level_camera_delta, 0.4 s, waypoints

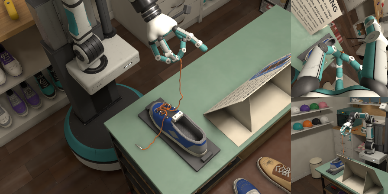R 43 740 666, 47 71 -53, -70 -7 -71, 2, tips 0 -9 133, 93 -30 143, 6 6 133, -6 8 135, -102 -33 139. Base. Camera 1114, -7 81 58, 100 8 0

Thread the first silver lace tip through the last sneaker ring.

R495492439507508497498t500504497i500500500m497497497r504495496l500500500 B500500500
